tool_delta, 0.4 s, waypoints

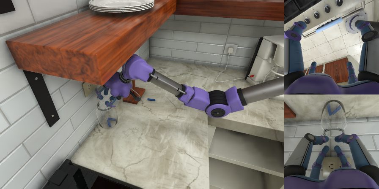R -190 551 725, -57 78 26, -80 -45 -41, 34, tips 0 -27 179, 27 1 179, 0 27 179, -26 0 178. L 218 427 -133, 0 100 0, -1 0 100, 195, tips 0 110 179, 110 0 179, 0 -110 179, -110 0 179. Camera 726, -1 60 80, 100 2 0

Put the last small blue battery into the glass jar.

R451406462502501495499t500500500i500500500m500500500r500500500 L500500500
